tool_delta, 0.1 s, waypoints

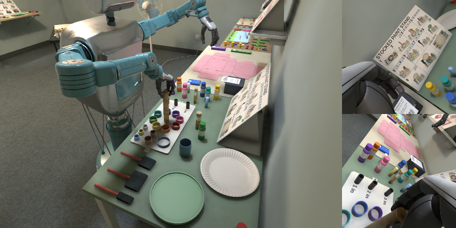R -34 479 783, 0 100 0, 73 0 68, 20, tips 14 30 124, 22 64 126, 4 65 125. L 211 348 1135, -1 100 0, -72 0 69, 43, tips 15 -18 124, 21 -76 126, 4 -77 125. Base. Camera 1419, -1 61 79, 100 1 0

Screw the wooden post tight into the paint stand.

R500500500499499568485t502518494i499486495m500493498 L501500499500500500500t500500500i500499500m500500500 B500500500
